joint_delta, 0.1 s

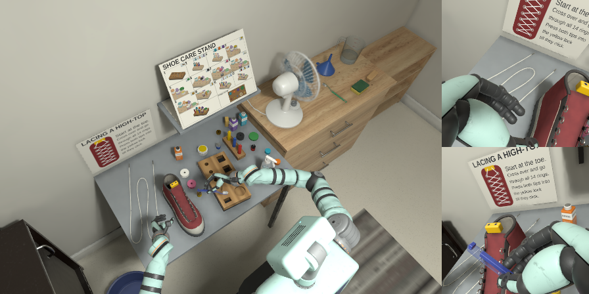R joints 53 44 -40 107 67 -54 106, 547 -15 214, -3 87 -48, 99 -5 -16, 5, tips 13 31 105, 18 50 105, 4 49 105. L joints 42 64 -31 116 70 -64 130, 551 187 201, 24 -80 -55, -81 -48 33, 28, tips 13 -19 104, 18 -59 105, 3 -60 106. Torso joints 232. Base. Camera 42 364 1505, 42 -36 -83, -62 -78 3

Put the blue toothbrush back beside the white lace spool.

R543519473478535463447495t503519493i499487495m501494497 L547482464437497449483499t500500500i500500500
